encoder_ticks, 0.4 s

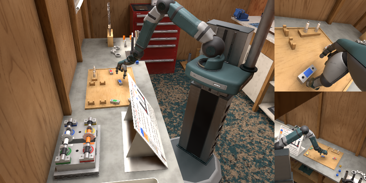R joints 78 53 106 -19 23, 213 -565 79, 25 -3 -97, -10 -99 0, 47, tips 15 4 124, 15 89 126, 7 43 75. Torso joints 759. Base. Camera 1075 394 846, -60 -55 -58, -69 73 2
2930,2655,3253,1833,2313,47,15,4,124,15,89,126,7,43,75,759,0,0,2048

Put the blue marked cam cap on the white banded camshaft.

2931,2692,3285,1703,2467,46,15,4,124,15,89,126,7,43,75,759,0,0,2048
